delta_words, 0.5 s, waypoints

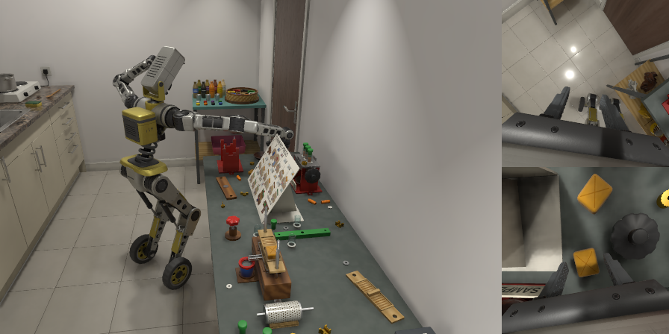R 157 872 1812, -23 97 -9, -36 0 93, 66. L -560 579 2322, 19 96 22, 76 0 -65, 57. Base. Camera 911, 1 43 90, 100 -2 0

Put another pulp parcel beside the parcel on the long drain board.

R down 20 tipaway 0 L away 1 B500500500
